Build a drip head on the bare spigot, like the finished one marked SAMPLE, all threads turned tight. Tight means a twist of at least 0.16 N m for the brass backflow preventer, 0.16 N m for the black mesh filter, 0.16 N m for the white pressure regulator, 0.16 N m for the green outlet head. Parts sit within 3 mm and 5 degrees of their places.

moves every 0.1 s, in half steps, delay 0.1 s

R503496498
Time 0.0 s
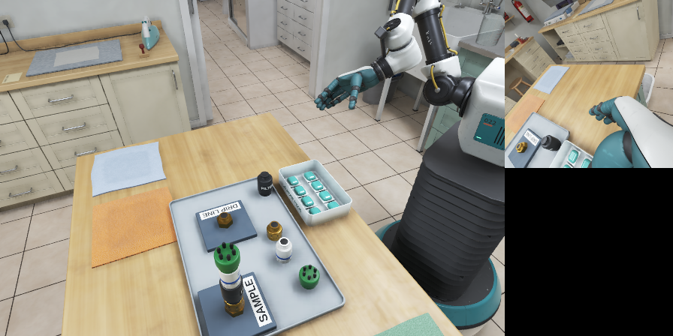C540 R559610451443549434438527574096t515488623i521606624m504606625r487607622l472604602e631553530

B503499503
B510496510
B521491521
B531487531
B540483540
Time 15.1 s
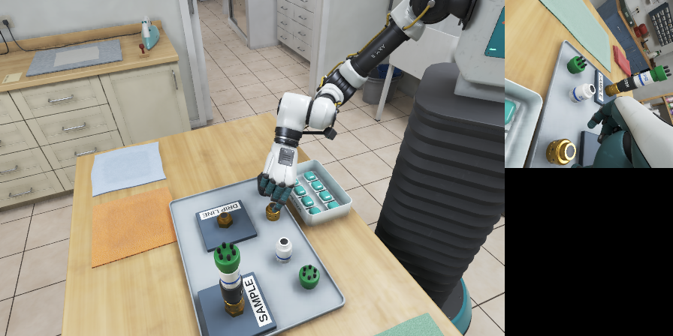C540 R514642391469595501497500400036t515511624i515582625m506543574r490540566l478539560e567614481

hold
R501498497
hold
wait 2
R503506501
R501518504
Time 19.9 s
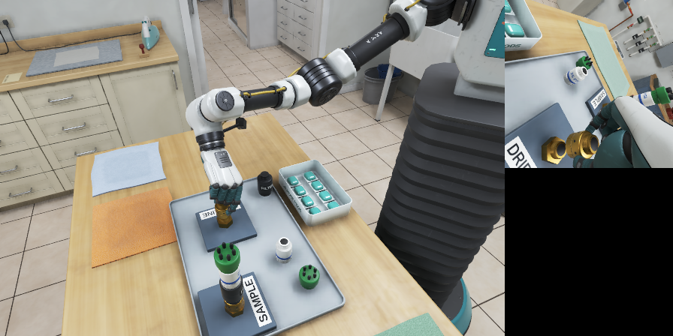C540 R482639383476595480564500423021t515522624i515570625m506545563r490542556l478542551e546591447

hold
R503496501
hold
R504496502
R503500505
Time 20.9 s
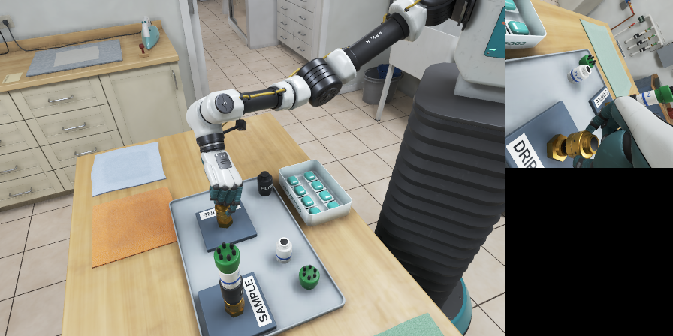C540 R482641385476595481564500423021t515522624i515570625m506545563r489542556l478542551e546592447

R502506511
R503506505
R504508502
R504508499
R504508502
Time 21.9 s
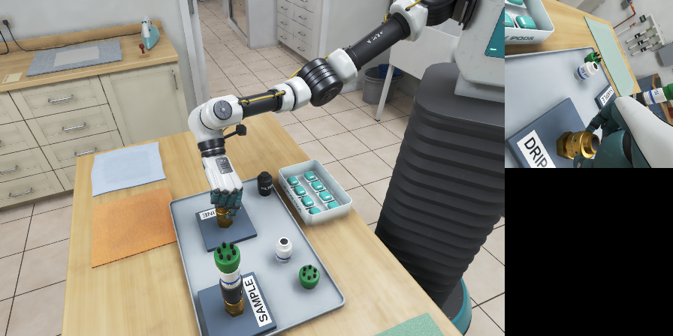C540 R482645386476595480564500423020t515522624i515570625m506545563r490543556l478542551e546592446

hold
hold
hold
hold
R504496499500512500500
R504496499500526500500
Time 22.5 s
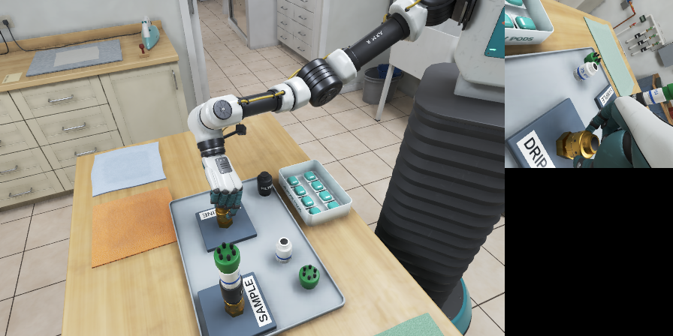C540 R482645386476595481564500423020t515522624i515570625m506545563r490543556l478542551e546592447

R504496499500550500500
R505496497499570503500
R505496497499584503500
R506496494498590501500
R503496493499592498500
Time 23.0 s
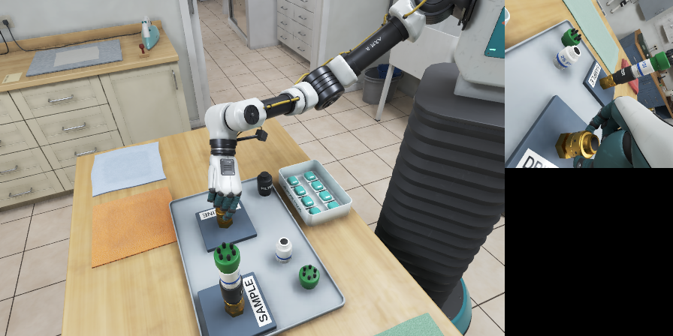C540 R482645386469595495518500402020t515522624i515570625m506545563r490543556l478542551e554605460

R503496493500598500500
R501496494501602502500
R500496493501604502500
R498496494500606500500
R498496494500608500500
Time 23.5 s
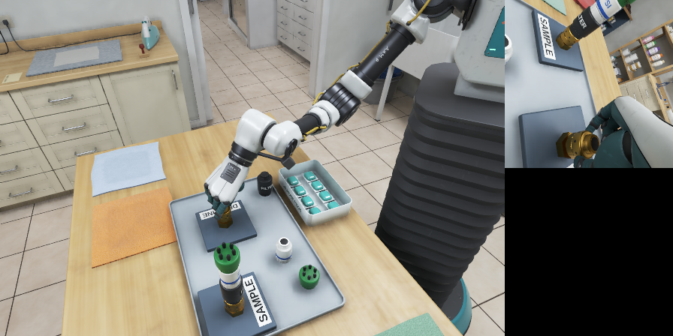C540 R482645385474595516446500416020t515522624i515570625m506545563r490543556l478542551e564613452

R497496495503610501500
R497496495503610501500
R498494497503594501500
R499494498502578499500
R500494500502566499500
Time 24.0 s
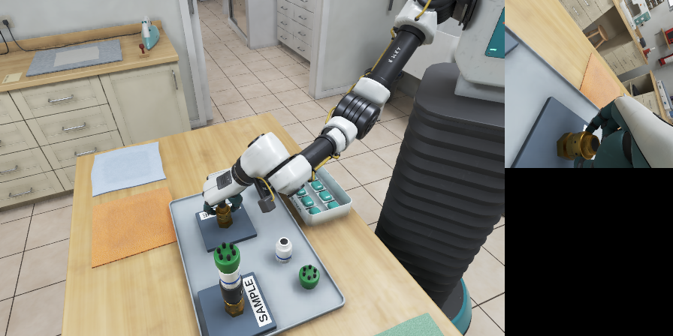C540 R481645385496595530401499488021t514522624i515570625m506545563r490543556l478542551e568606427

R500494500502552499500
hold
hold
R504494499499502498500
hold
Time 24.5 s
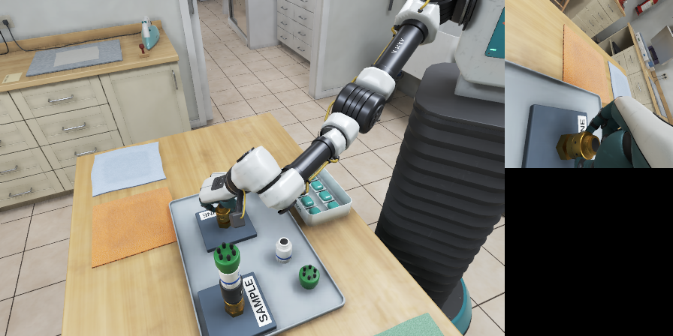C540 R481645385506595530403499523021t513522624i515570625m506545563r490543556l478542551e565594416

hold
R504494499501498497500t502513497i502488497
R504494499501494497500t501505499i501496499
R504494499499482498500t500499500i500501500
R507494500499468498500t500497500i500503500
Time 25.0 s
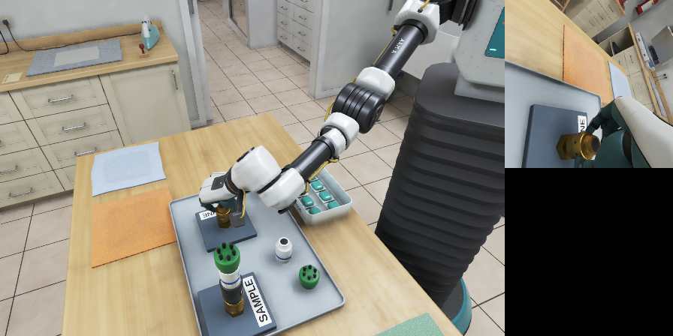C540 R481645385506595530402499522022t513521624i515570625m506545563r490543556l478542551e565595416

R508496502497448499500t500496500i500504500
R508496505496432498500
R507498507493420497500t500498500i500503500m500499502r500499502l500499501
R504494507488410496500t501500500m500499506r500498503l500499502
R506496506486402493500r501497504l501498505
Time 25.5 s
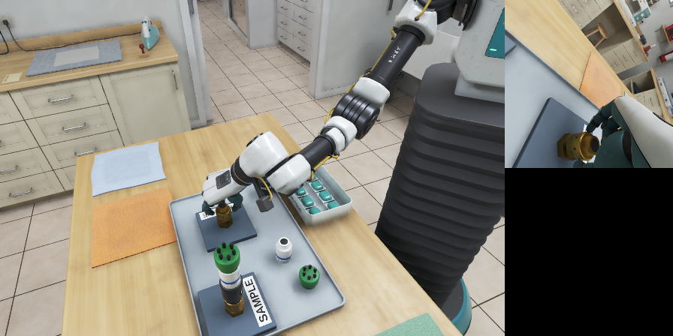C540 R481645385494596527403500476028t513517624i515575625m506545563r490543556l478542551e568608431

R505494504486400490500m500500506r500499506l501499503
R503496505487406487500t501501500m500500506r500500504l501498505
R502496503487410484500r500500503l501499504
R501496504489414483500r500500502
R499494503492416481500m500500501r500500502
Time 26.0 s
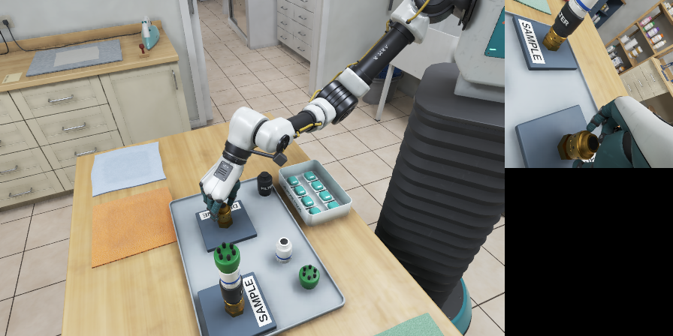C540 R481645386487599509450501414027t514518624i515576625m506544573r490541563l479539557e559609454

R498494504495420482500r500500502l500500501
R501494502497434485500
R503494501498450489500
R503494501500458493500
R504494502501468494500
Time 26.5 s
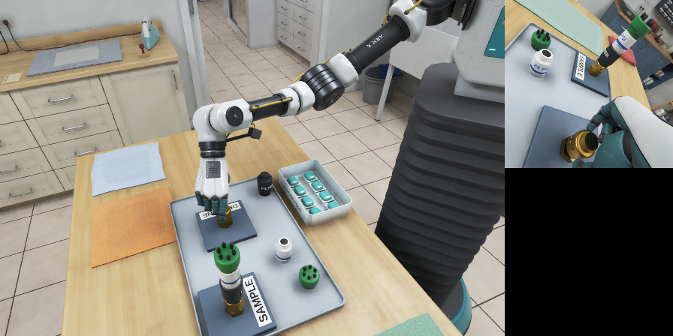C540 R481645386497600500508500400027t515518624i515576625m506544574r490540566l479539559e548595447

R506494501501482497500
hold
hold
hold
hold
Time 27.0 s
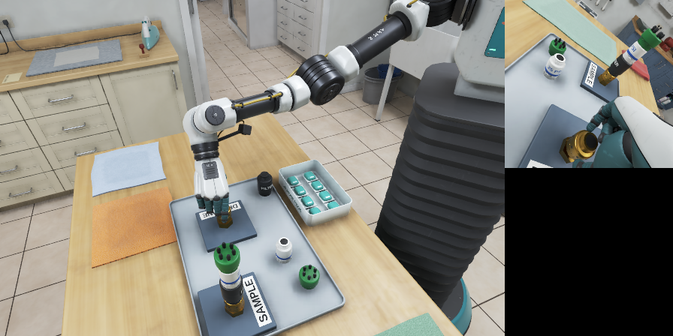C540 R481645386500600500522500403027t515518624i515576625m506544574r490540566l479539559e545586439

R506494501
R507494503
R508494505
hold
hold
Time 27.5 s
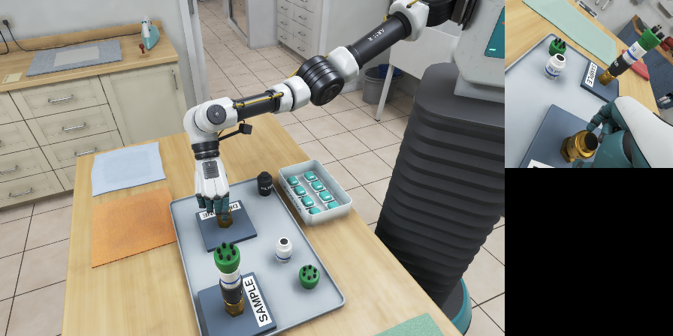C540 R481645386500600500522500402027t515518624i515576625m506544574r490540566l479539559e545588441

R506494501
hold
Rt500505500i500495500
R506496501
R506496501500502500500i500495500
R506496501500504500500t501500500i500499500
R506496501500510500500t501506499i501493499m500500499
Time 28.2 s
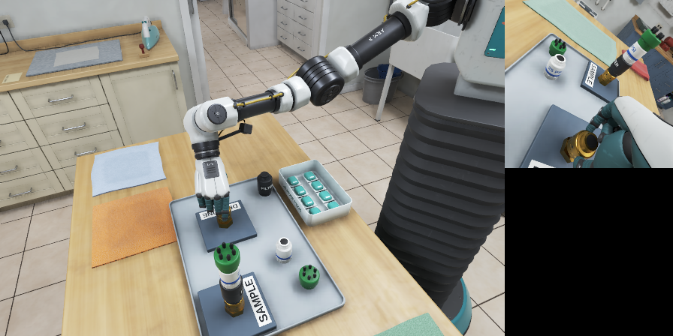C540 R481645386500600500522500402022t515521624i515572625m506544574r490540566l479539559e546588441

R504496502500520500500t502514497i502487497m500500497r500500497l501500497
R504496502500536500500t502519495i503482495
R504496502500556500500t502518496m500500497r500500497
R504496502498574501500t503518496i502482496m500500497r500500497l501500498
R504496502498584501500t503518496m500500497l501500498
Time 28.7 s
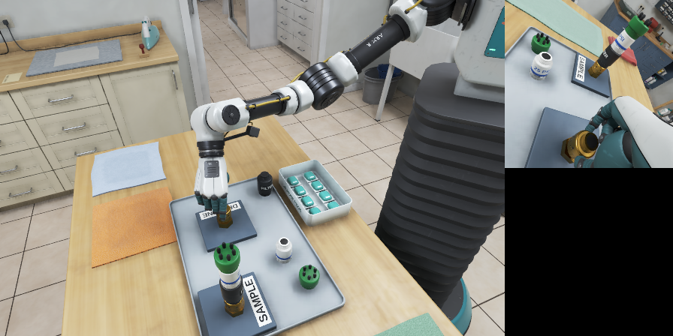C540 R481645386500600500498500400019t514523624i516571625m506544571r490540563l479539557e549596449

R506496501500590500500m500500497r500500497l500500498
R504496499500594500500i502481495m500500497r500500497l500500498
R503496501500600500500
R503496501500608500500m500500497r500501497l500501498
R503496501503614501500
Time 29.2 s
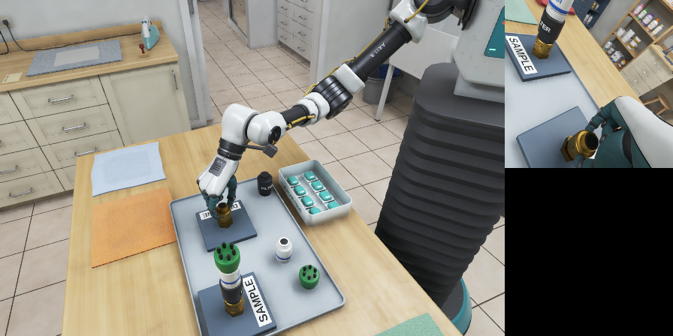C540 R481645386500600499423500436019t515523624i516571626m506544566r490540559l479539553e561610453

R503496501503618501500
R503496501503622501500m500501498r499501499l500501499
R503496501502622499500
R504496499502614499500
R504496499503596501500r500502499l500501499
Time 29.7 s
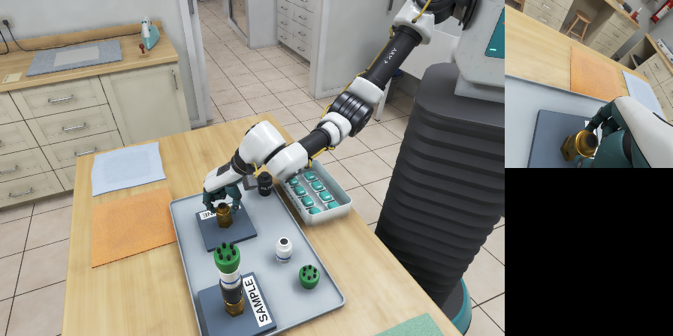C540 R481645386500600499402500519020t515523624i516571625m506545563r490542557l478541552e567609434

R504494499503576501500
R503494501500564500500
R504494502500544500500
hold
hold
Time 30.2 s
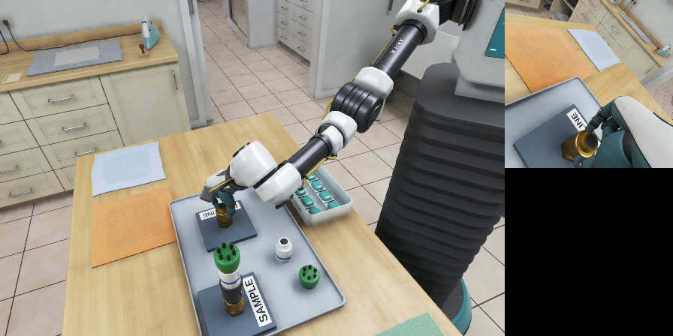C540 R481645386500600500434500575020t515523624i516571625m506545563r490543556l478542551e563592416

hold
R504496502500498500500t502510498i501490498
R503496501500494500500t500501500i500499500
R503496501500482500500t500498500i500502500
R503494501500466500500t500496500i500504500
R504496502500442500500
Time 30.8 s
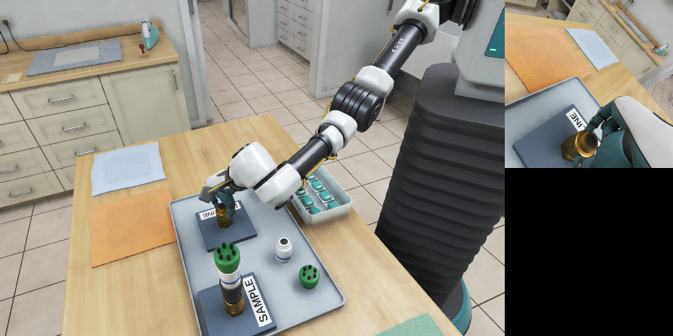C540 R481645386500600500431500572022t515521624i516572626m506545563r490543556l478542551e564594417

R504496502500420500500
R502498503500404500500m500499505r500498504l500498504
R501496502499390498500m500499506r500499503l500499503
R501496502499378498500i499500500m500500506r500498507l501498506
R503496501498376501500m500500506r500499504
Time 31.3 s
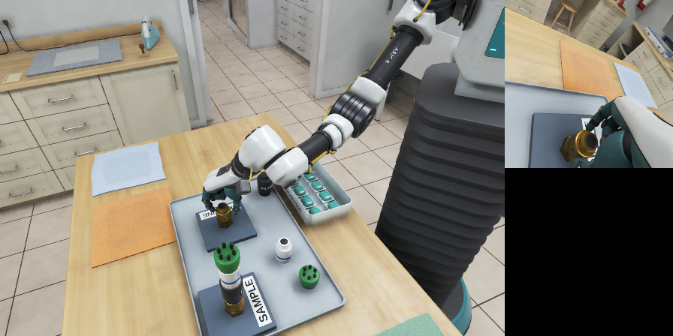C540 R481645386500600501401500512026t515518624i516575626m506544566r490542558l478540553e566610435

R504496499498378501500m500500506r500500504l500500503
R504496499497388499500r500500502l500500502
R502494499499394498500r500500502
R502496499499402498500r500500502l501499502
R502494499497406499500r500500502
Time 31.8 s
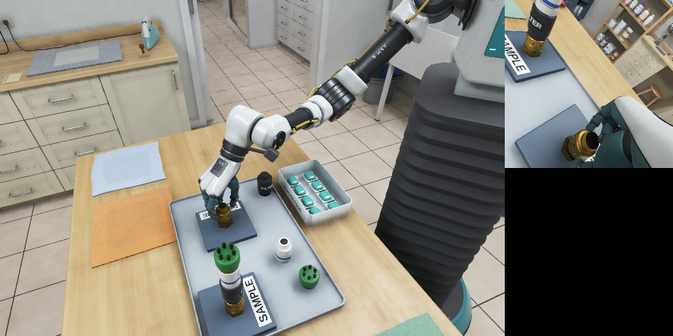C540 R482645386500600501436501423026t515518624i515575626m506544574r490541564l478540558e558608455

R503496501497408499500r500499501
R501494502499414498500r500499501
R503494501499440498500
R504494499499470498500
R506496501500492500500
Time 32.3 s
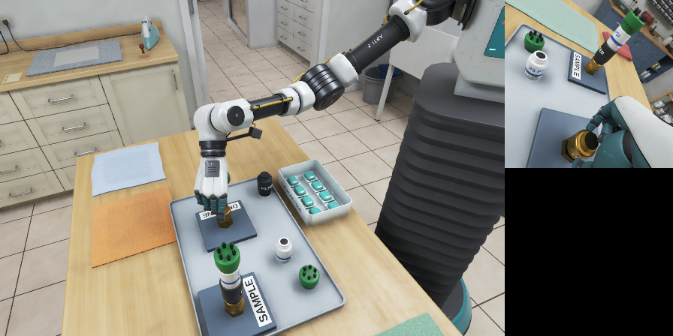C540 R481645386500600500501500400026t515518624i515575626m506544574r490540566l479539559e548595448

R504494502
hold
hold
hold
R502496499
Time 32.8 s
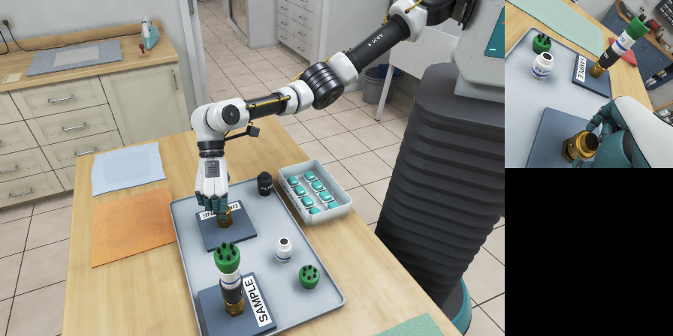C540 R481645386500600500505500400026t515518624i515575626m506544574r490540566l479539559e548594447

hold
R503496501
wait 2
R504496502t500505500i500495500
R504496502500502500500
R504496502500504500500t500505500i500494500
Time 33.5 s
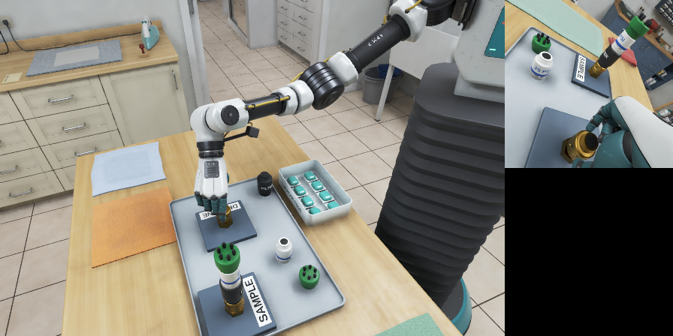C540 R481645386500600500505500400025t515519624i515574626m506544574r490540566l479539559e548594447

R506496501500508500500t500501500i500498500
R506496501500516500500t500507498i501492498m500500499r500500499l500500499
R504496502500528500500t501514497i502485496m500500497r500500497l500500498
R501496502501550502500t502519496i502481495l501500497
R501496502501572502500t503518496m500500497r500500497
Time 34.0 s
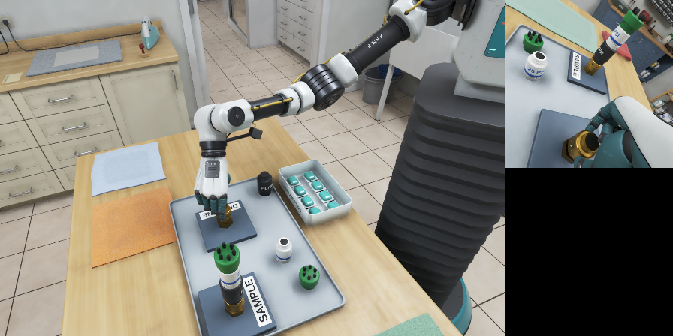C540 R481645386501600500494500400020t514522624i515571625m507544573r490540565l479539559e549597450

R504496502499590503500t502518496m500500497r500500497l501501497
R504496502498594501500m500500497r500500497
R503496501500600500500i503481495m500500497r500500497l500500498
R503496501500604500500m500500497r500500497l500500498
R503496501500614500500
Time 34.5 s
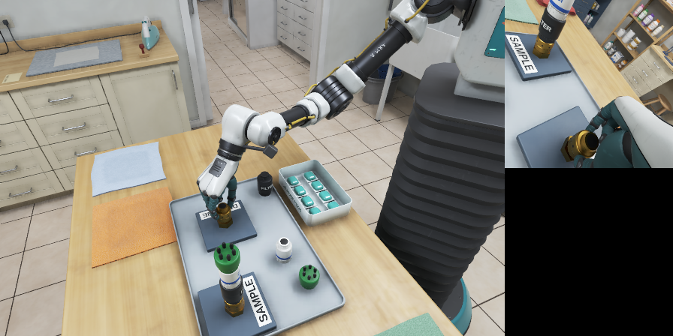C540 R481645386500600500424500435019t515523624i515571625m507544568r490540560l479539554e561610452

R503496501500622500500m500500497r500501498l500501498
R503496501502628499500
R503496501503628501500
R503496501503616501500t503518496m500501498r499501499l500501499
R503494501503594501500
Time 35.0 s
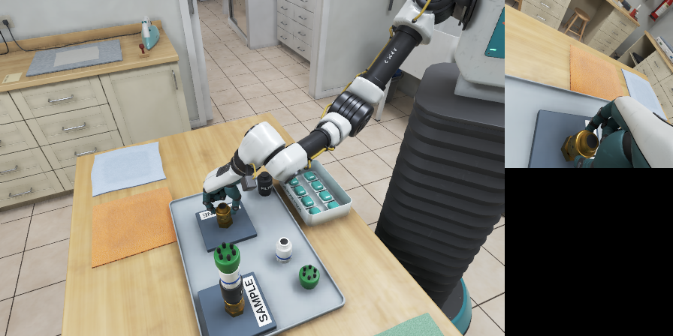C540 R481646386500600499402501522019t514523624i516570625m507544564r491541558l479540552e567609433

R503496501502576499500
R504496502500562500500r500501499l500501499
R504494502500540500500
hold
hold
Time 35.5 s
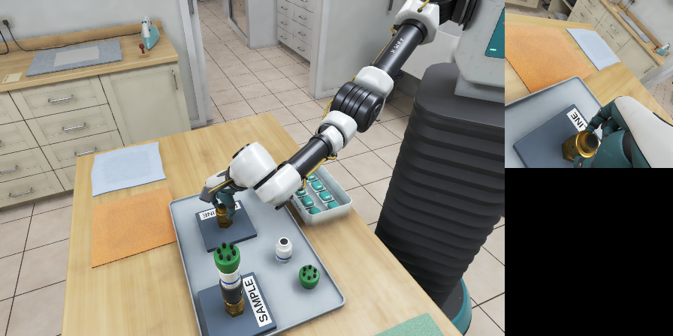C540 R481646386500600500434500575020t515522624i516570625m507545563r490542556l478542551e563592416

hold
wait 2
Rt504519495i502482495r500501499
hold
hold
R503494501500498500500t502513497i501487497
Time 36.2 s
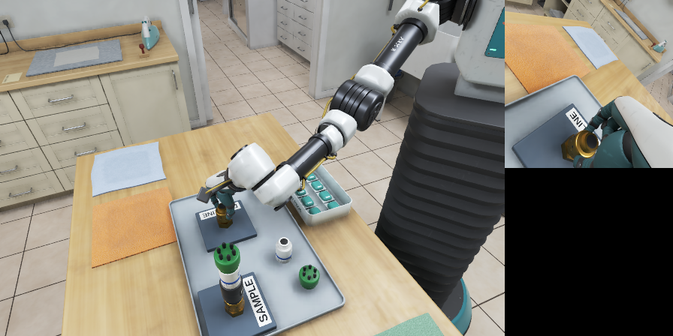C540 R481646386500600500434500575020t515523624i516570625m507545563r490543556l478542551e563592416

R503494501500494500500t500504499i500496499
R503494501500482500500t499499500i500501500
R504494502500466500500t500497500i501503500
R504494502500442500500t500496500i501504500
R504496502500420500500
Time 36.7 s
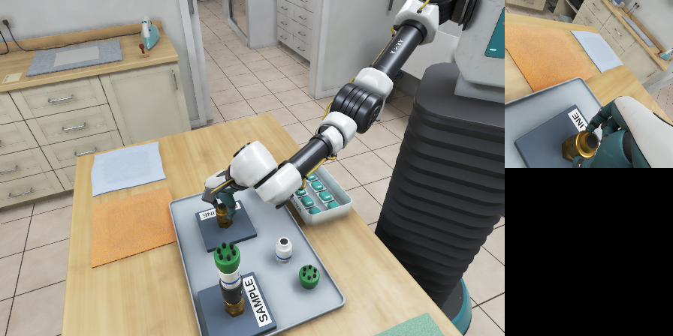C540 R481645386500600500426500567023t515521624i515573625m507545563r490543555l478542551e564596419

R504498502500404500500
R504498502498388501500m500499505r500499502l500498504
R501496502498378501500i499500500m500499506r500498506l500499503
R501496502500376500500m500500506r500498505l501498506
R503496501500382500500m500500506r500499507l501499502
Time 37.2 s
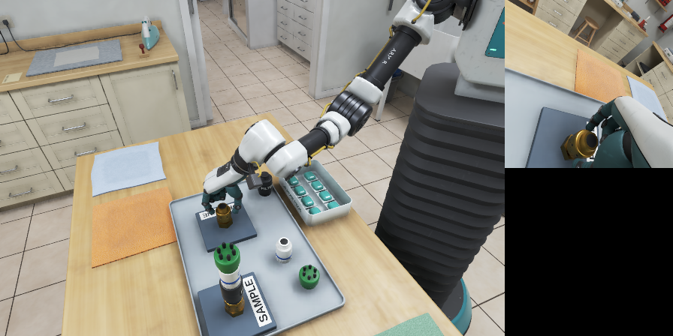C540 R481645386500600500400500490027t515518624i516575625m507544567r490542558l478541553e566611441

R504496499499388498500m500500505l501498503
R503494498497394499500m500499504r500499504l501499503
R502494499497402499500r500500502
R503496501499406498500
R501496502499408498500l500500501
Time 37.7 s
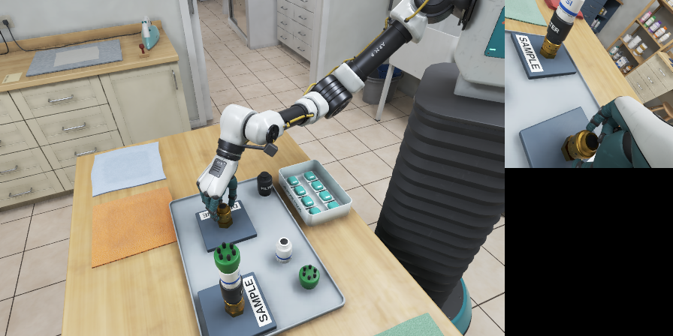C540 R481645386499600501449500414027t515518624i515575625m507543574r490540565l479539558e556606456

R503496501499414498500
R503494501499440498500
R504494499500470500500
hold
hold
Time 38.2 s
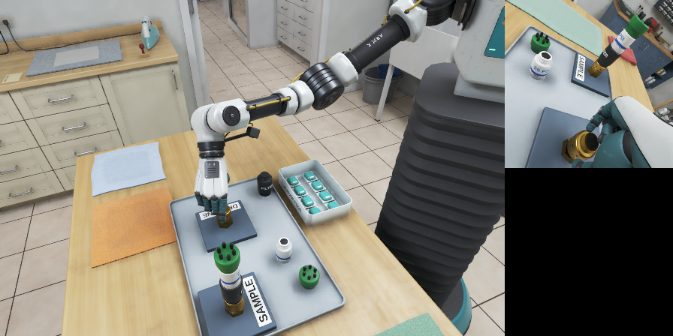C540 R481645386500600500504500400027t515518624i515575625m507543574r490540566l479539559e548595447

hold
hold
hold
R504498499
hold
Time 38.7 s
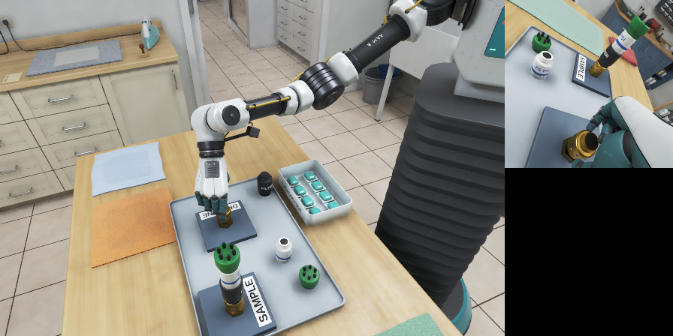C540 R481645386500600500505500400027t515518624i515575625m507543574r490540566l479539559e548595447

hold
hold
Rt500505500i500495500
R504496502500502500500
R503496501500504500500i500495500
R503494501500508500500t499500500i500499500
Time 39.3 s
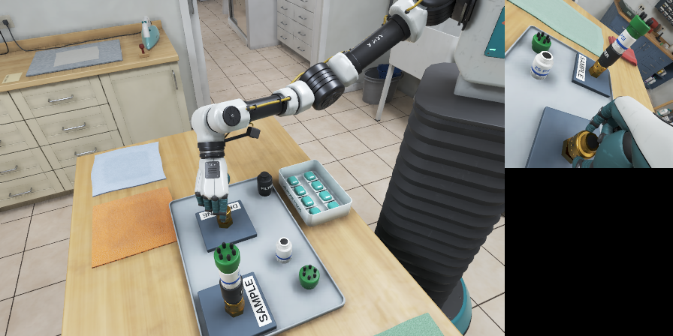C540 R481646386500600500504500400022t515521624i515572626m507543574r490540566l479539559e548595447

R503494501498514501500t500506499i501493499r500500499l500501500
R502496503498526501500t501514497i502486497m500500497r500500497l500501498
R502496503500550500500t502519495i502482495l501500497
R504496502500574500500t502518496i502482495m500500497r500500497l501501497
R503496501500590500500t502518496i502481495m500500497r500500497l501501498
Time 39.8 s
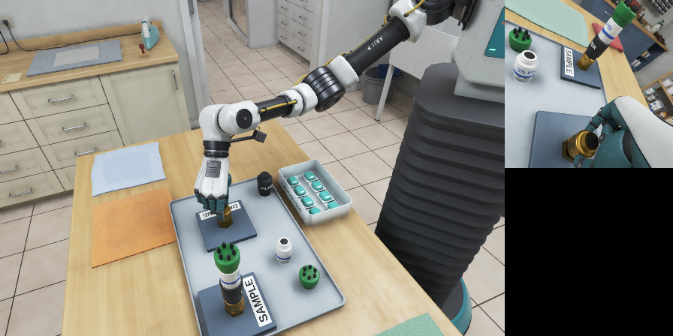C540 R481646386500600500479500402019t515523624i516571625m507543571r490540563l479539557e550599452

R503496501500596500500m500500497r500500497l500500498
R503496501500602500500m500500497r500500497l500500498
R503496501500606500500m500500497r500500497l500500498
R503496501501612502500
R503496501501620502500m500500497r500501498l500501498
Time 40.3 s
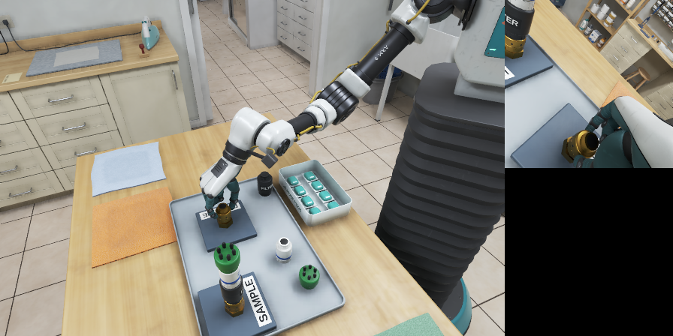C540 R481646386501600499413500450019t515523624i516570625m507543567r490540559l479540554e561610453

R503496501503628501500
R503496501502628499500
R503494501502616499500m500501498r499501498l500501499
R504494502501592502500
R504496502501576502500
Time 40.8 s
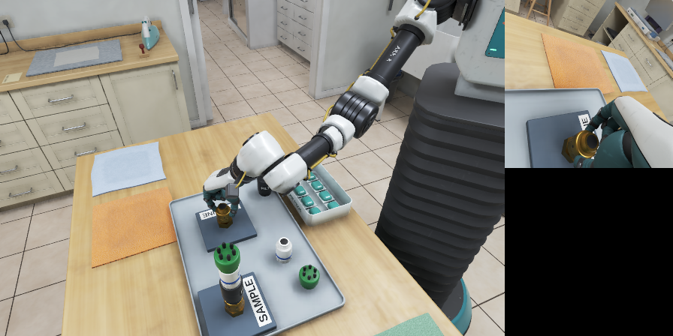C540 R481646386500600499412500547019t515523624i516570625m507544563r490542557l478541552e566605428

R504496502502564499500
R504494502502540499500t504519495m500501500r500501500
R504494502500516500500
hold
hold
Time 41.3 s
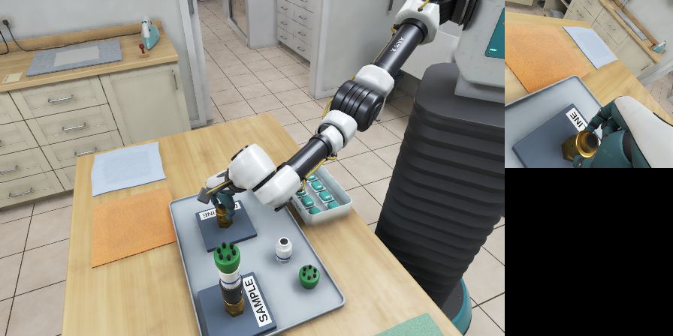C540 R481646386500600500434500575020t516523624i516570625m507545563r490543556l478542551e563593416

hold
hold
R503494501
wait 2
R503494501500498500500t501513497i501487497
R503494501500494500500t500504499i500496499
R503494501500482500500t500499500i500501500
R504494502500466500500t500497500i500503500
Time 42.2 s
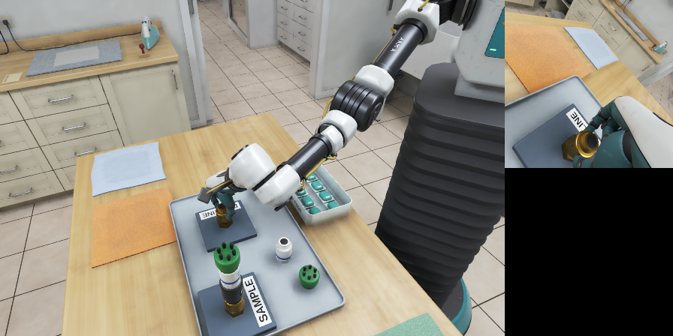C540 R481646386500600500433500574021t516522624i515570625m507545563r490543556l478542551e563593416

R504494502500442500500t500496500i501504500
R504496502500422500500
R504498502500404500500m500500501r500500501l500500501
R503498501500390500500m500499505r500499502l501498503
R501496502500380500500t499500500i499500500m500500506r500498506l501497504
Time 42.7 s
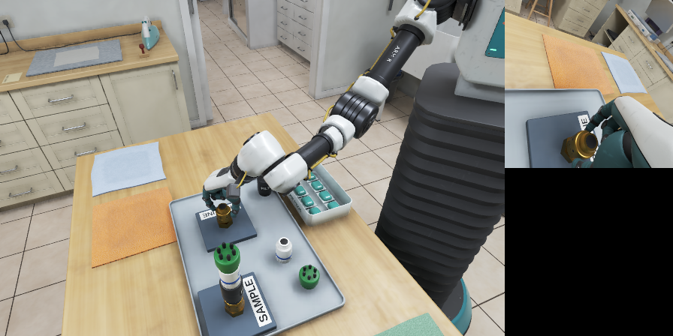C540 R481646386500600500402500522028t516518624i516575625m507545563r490543557l478542552e567610436

R503496501500378500500m500500506r500499504l501497504
R503496501499378498500m500500506l500499505
R503496501497388499500r500500502
R503494501497394499500m499499504l500501503
R503496501499402498500r500500502
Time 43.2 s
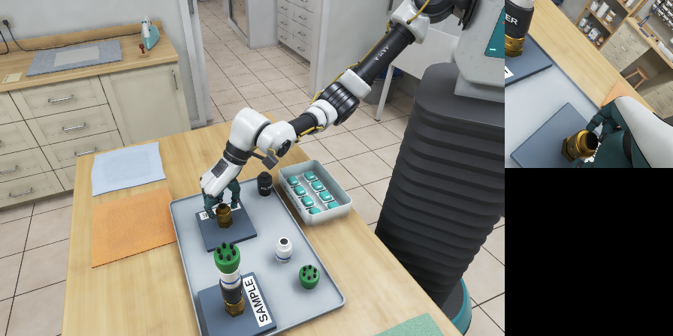C540 R481645386500600501423500436027t515518624i515575625m507544572r490541562l478539558e560610453

R502494499499404498500r500500502
R502496499499408498500r500500502
R503496501499412498500r500500502
R503494501497438499500
Rr500499501
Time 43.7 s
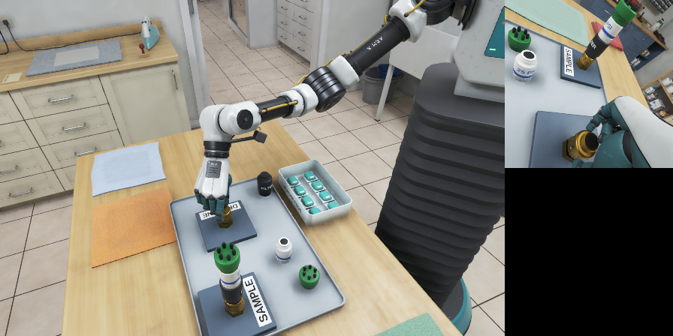C540 R481646386500600500498500400027t515518624i515575625m506544574r490541565l478539559e548595448

hold
R505496504
hold
Rt500505500i500495500
hold
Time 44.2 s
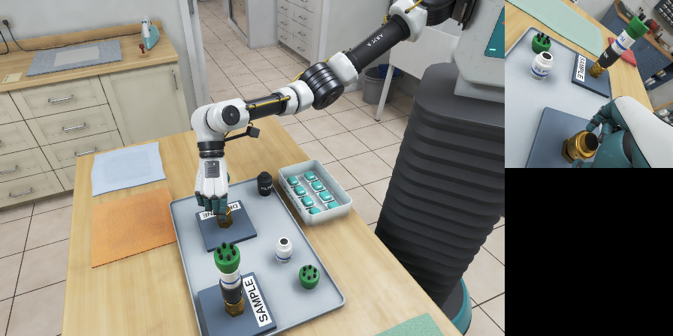C540 R481645386500600499504499400027t515518624i515575625m506544574r490540566l478539559e548595448

R504498499501502502500i500495500
R506496501501504502500t500499500i500499500
R506496501500508500500t500506499i500494499m500500499r500500499
R504496502500518500500t501513497i501487497m500500497r500500497l501500497
R502498503500534500500t502519496i503481495
